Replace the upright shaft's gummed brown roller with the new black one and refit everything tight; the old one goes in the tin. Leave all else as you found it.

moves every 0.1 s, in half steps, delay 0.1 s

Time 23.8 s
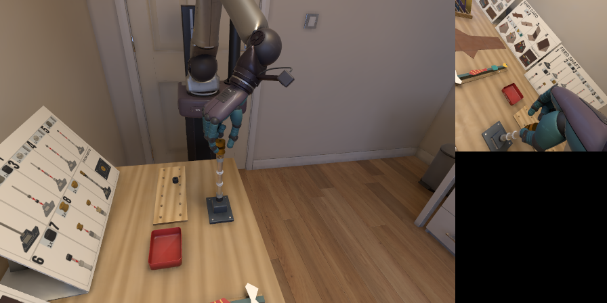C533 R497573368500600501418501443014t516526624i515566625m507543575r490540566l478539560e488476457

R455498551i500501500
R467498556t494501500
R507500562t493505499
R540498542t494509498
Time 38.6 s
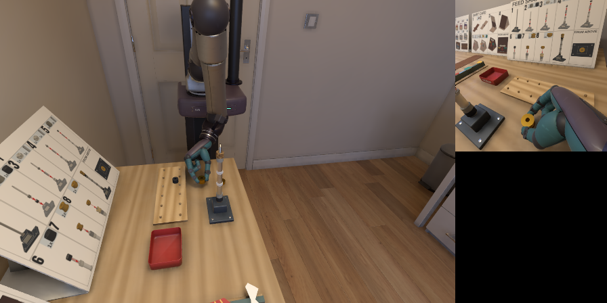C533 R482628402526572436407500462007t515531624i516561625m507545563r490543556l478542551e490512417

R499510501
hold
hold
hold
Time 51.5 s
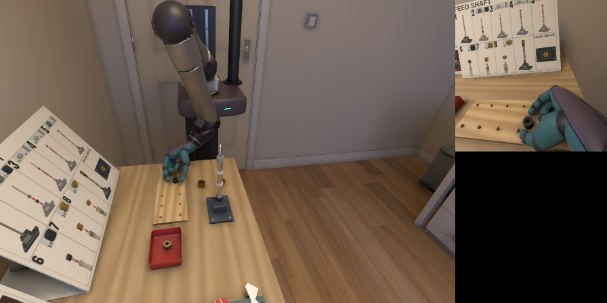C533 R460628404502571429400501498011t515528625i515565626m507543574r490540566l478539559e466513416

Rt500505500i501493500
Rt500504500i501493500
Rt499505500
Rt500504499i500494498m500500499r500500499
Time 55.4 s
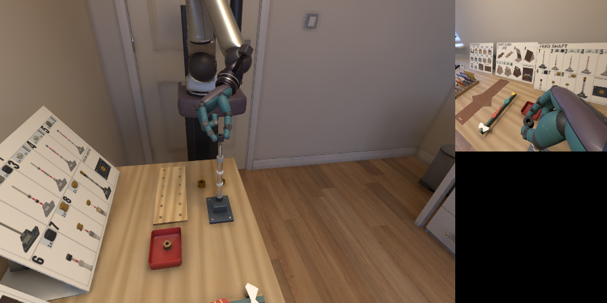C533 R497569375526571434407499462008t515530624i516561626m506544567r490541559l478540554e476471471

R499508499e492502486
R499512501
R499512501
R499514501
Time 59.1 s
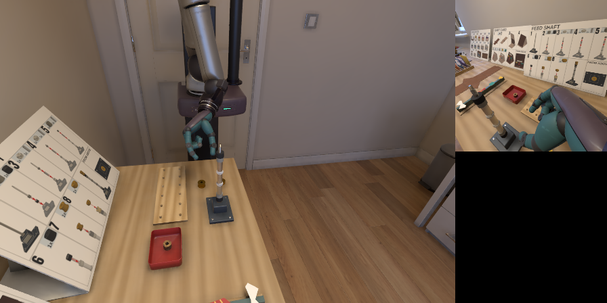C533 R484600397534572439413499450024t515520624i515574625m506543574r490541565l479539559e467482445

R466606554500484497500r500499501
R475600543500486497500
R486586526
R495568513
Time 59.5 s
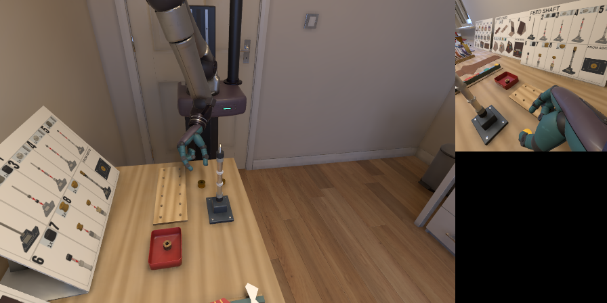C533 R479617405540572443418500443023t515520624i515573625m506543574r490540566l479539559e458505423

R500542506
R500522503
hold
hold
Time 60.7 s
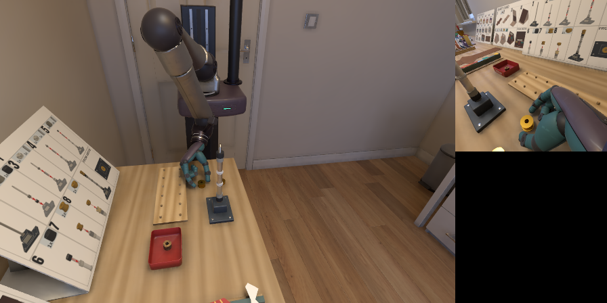C533 R481629402540572444419500442023t515520624i515573625m506543574r490540566l479539559e459518415

hold
hold
Rt499505500i500496500
hold
Rt499505500i500496500
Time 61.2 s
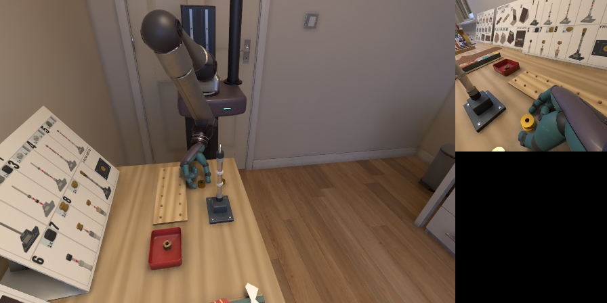C533 R481630401540572444419500442020t516522625i515571625m506543574r490540566l479539559e459518415

Rt499505500i500496500
Rt499505500i500496500
Rt499505500i500496500
Rt499505500i500496500
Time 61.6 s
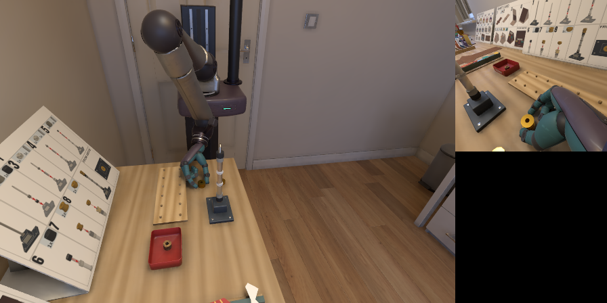C533 R481630401540572444419500442012t517528625i515566625m506543574r490540566l479539559e459518415

R499496501t499505499i500496500
R499492501t498506499i500496500
R499482501t499501500
R501470501t500504499i500495499r500500499
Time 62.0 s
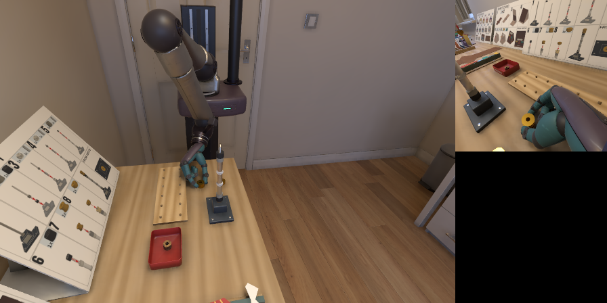C533 R481629401540572444419500442008t515531625i515564626m506543574r490540566l479539559e459517415

R503450500t501508498i501491497m500500497r500500497l500500498
R504430496500502500500t502512496i502489496l501500497
R506406489500506500500m500500497r500500497
R512390481500510500500t502510498i502491498m500500497r500500497l501501497
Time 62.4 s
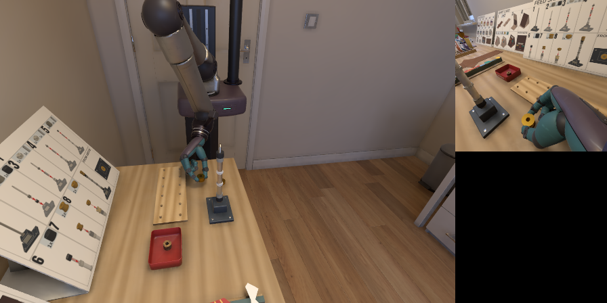C533 R482619401539572443418500443006t515532624i516563625m507543571r490540563l479539557e460504423

R519376471500512500500t501505499i500495499m500500497r500500497
R524370464500514500500m500500497r500500497l500500498
R528368457499514499500i500493498m500500497r500501498l500500498
R531368454499516499500t501507498i501492498m500500497r500501498
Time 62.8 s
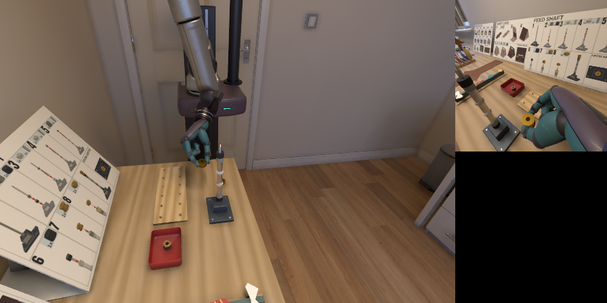C533 R485599395535572440414499449007t516532624i515563625m507544568r490540560l479540554e468480449

R534368449499514499500t501509498i501491498m500500497l500501498
R537370446501514499500t501510497i501490497r499501498
R538374442500514497500t502511497i502489497m500501498l500501498
R541382439500514497500t502512496i502487496r500501498
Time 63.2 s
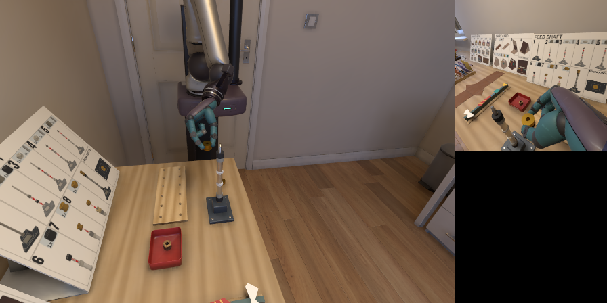C533 R490578386530572437410500457006t516532624i515563625m507544564r490541558l479541552e474470473

R540406438500512497500m500501498l500501499
R537438440500508500500r500501499
R527480456t501510497i502489496
R514512474t501512497i502488496
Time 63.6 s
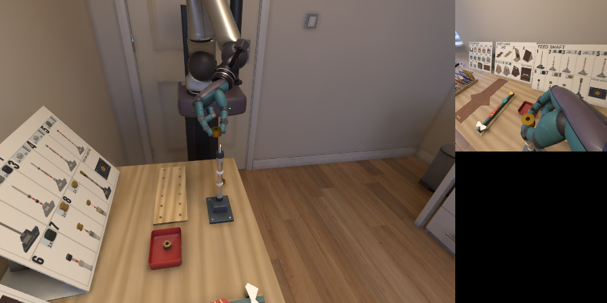C533 R497566376527572436408500462007t517532624i515563625m507545563r490542556l478542551e475470476

R505522490t500508498i501492497r500501499
Rt500505499i501495499m500500501r500501500
Rm500500502r500500501l500499501
Rr500499502
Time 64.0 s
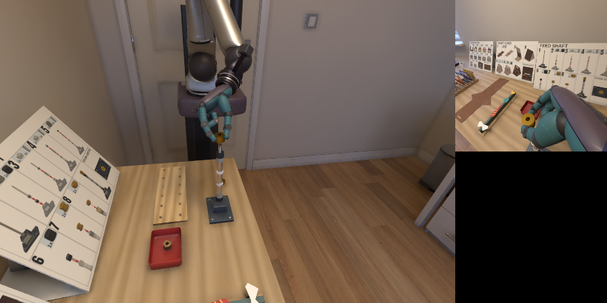C533 R497569375527572436408500462008t516532624i515563625m507545563r490543556l478542551e475471471

Rm500500502l501499502
hold
R499500501
R499502501
R500504500
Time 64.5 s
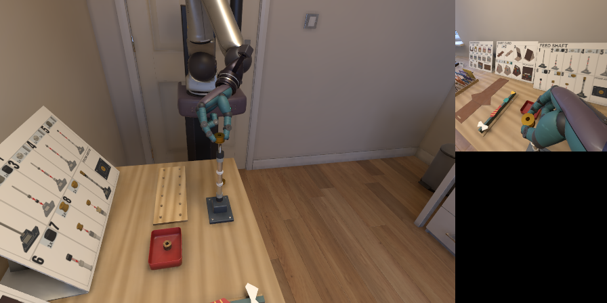C533 R497569375527572436408500462008t516532624i516563625m507545565r490542558l479541553e475471471

R500508500
R499510501
R499512501
R497514503
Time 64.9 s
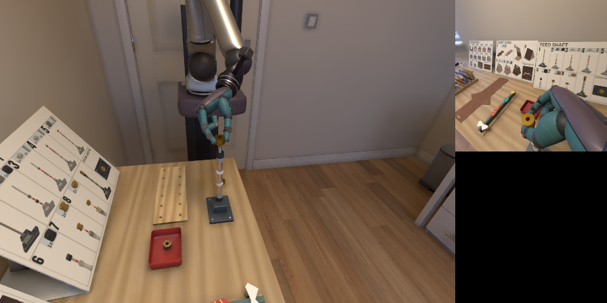C533 R497571375526572436408500462008t516532624i516563625m507545565r490542558l479541553e475471469

R499514501
R499514501
R499512501
R497512503
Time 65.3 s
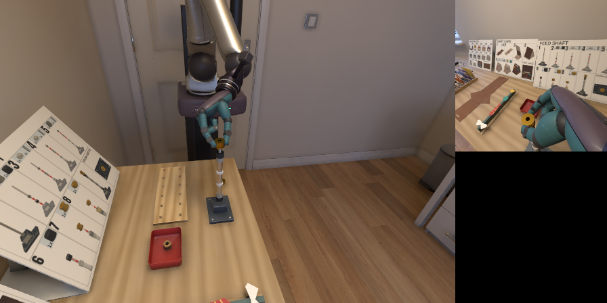C533 R497574374527572436408500462008t516532624i516563625m507545565r490542558l479541553e476472467

R497514503
R497514503
R499516501t501506498i500494498
R499514501t501506499m500500501
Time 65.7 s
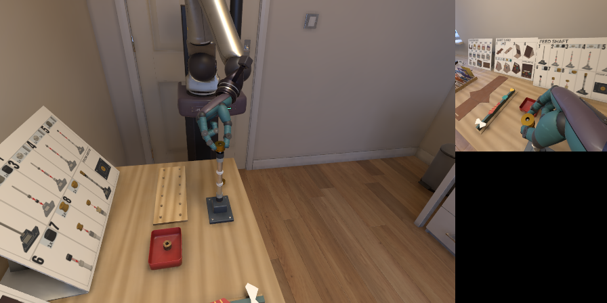C533 R498576375527572436408500462008t517531624i516563625m507545565r490542558l479541553e476472464

R499514501i500495499r500500501
R499510501e493506484
R499506501
hold
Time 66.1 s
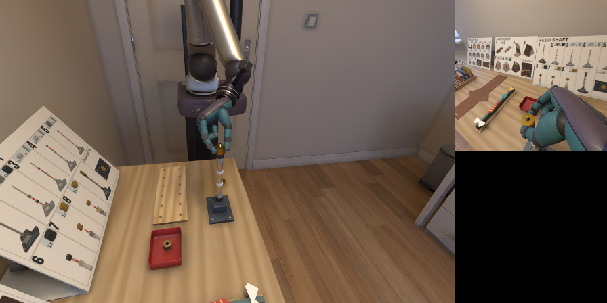C533 R498578375527572436408500462008t517531625i515563625m507545566r490542559l479541553e475473462

Rt501507498i501494498r500500499
Rt501509498i501492498m500500499l500501499
Rt500510497i501491497m500500498r499501498
Rt500508498i501493498r500501499
Rt500503499i500498499m500500501r500500501l500499500
R497498503t500499500i500501500l500499501
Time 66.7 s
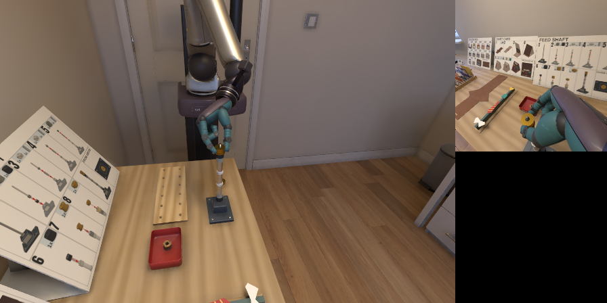C533 R498578375526572436408500462008t517531625i515562625m507545564r490543558l478541552e475473462

R496498504t500497500i500503500
Rt500495500i500505500
R495494510t499489499i500511500m500499503r500500502l500500502
R492492515t499491500i500508501m499499505
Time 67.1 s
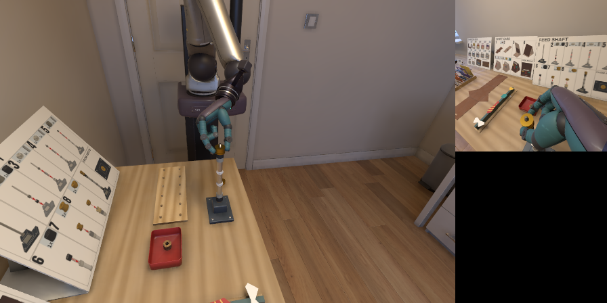C533 R497578375526572436408500462020t516523624i515571625m507544567r490542560l478540554e475473462

R491492531503496503500t499495500i500505500m499500506
R487496545507490507500m499500505r500500502l500500502
R491510555512480513500m500500502
R496522556518472519500m500500502r500500502
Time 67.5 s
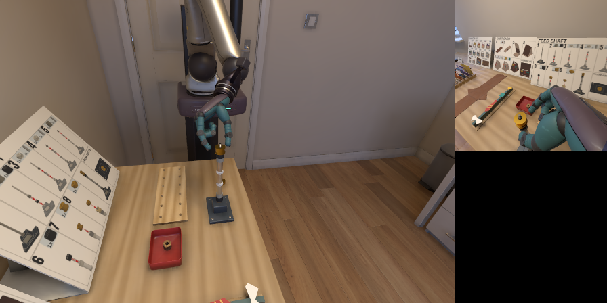C533 R496577381527575439409498458024t516520624i515573625m506544573r490542562l478540556e475471468

R498536554521466522500r500500502l500500502
R501544548523464525500
R503550544523464525500r500500502
R506552541523464525500r500499501
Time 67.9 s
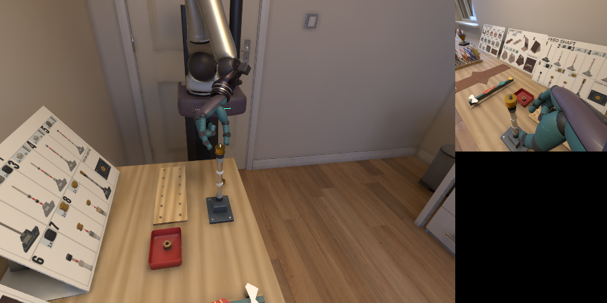C533 R496585391526586456422493438024t516520625i515574625m506544574r490542564l478540558e475471471

R506556538523464525500l501499501
R507556537523464525500r500499501
R507560534523464525500
R508560531522464523500r500499501l500499501
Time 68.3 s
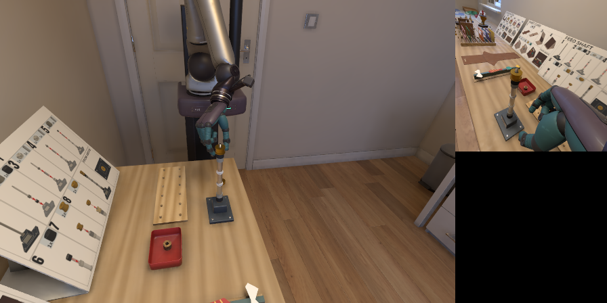C533 R497594396522593470435491425024t516520625i515574625m506544574r490541565l479539559e475472466

R508562529522464523500
R508562526521462525500
R508564523522462526500
R508566520522464526500
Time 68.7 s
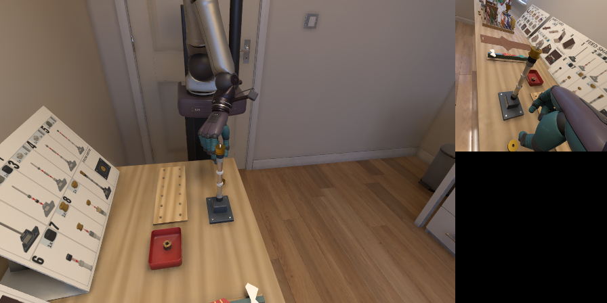C533 R498604401513598486453494412024t516520625i515574625m506544574r490540566l478539560e475476457

R508568517522466523500
R507568516521468522500e506542428
R504568513515476516500
R503562509
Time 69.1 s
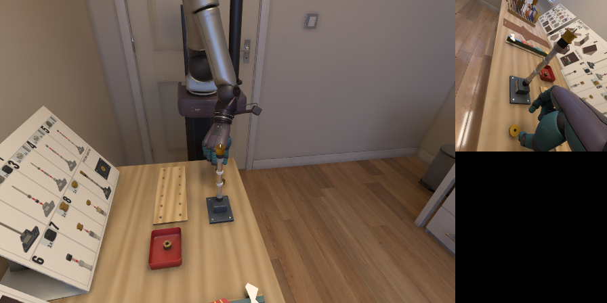C533 R499617404501600500471500404024t516520625i515574625m506544574r490540566l478539560e476482445

R501544504
R500522503
hold
hold
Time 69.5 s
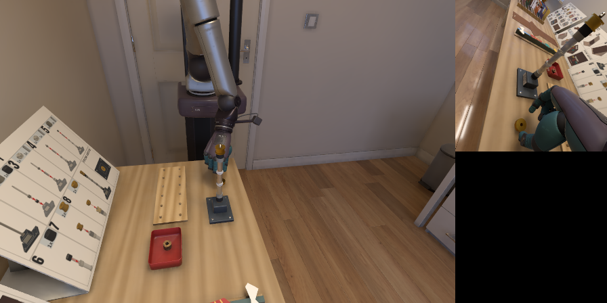C533 R499621404500600500472500404024t516520625i515574625m506544574r490540566l478539560e477486439

hold
hold
R497516500
R497532500
R497542500
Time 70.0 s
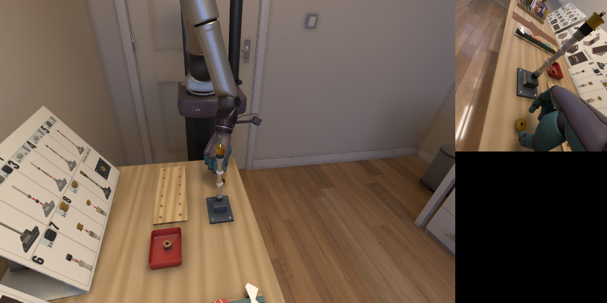C533 R499623404500600500472500404024t516520625i515574625m506544574r490540566l478539560e477488436

R497540500
R499530501
R499520501
hold
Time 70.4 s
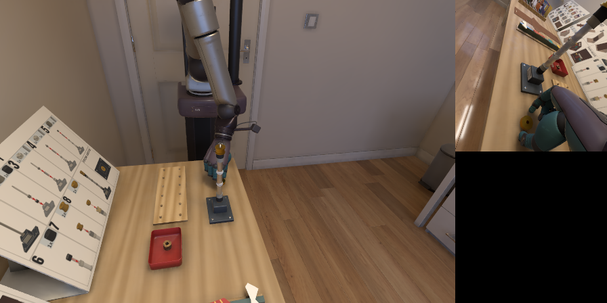C533 R499629404500600500472500404024t516520625i515574625m506544574r490540566l478539560e477494430

R499504501
Rt499500500
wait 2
Rt499505500i499496501
Ri500496500
Rt500505500i500496500
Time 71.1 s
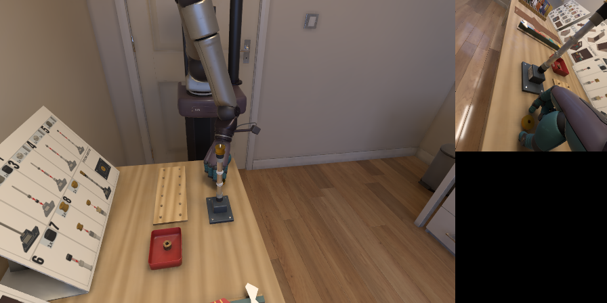C533 R499629404500600500472500404021t515522625i515573626m506544574r490540566l478539560e477494430

Rt500505500i500493500
Rt500505500i500495500
Rt500505500i500494500
R498500504t500505500i500492500
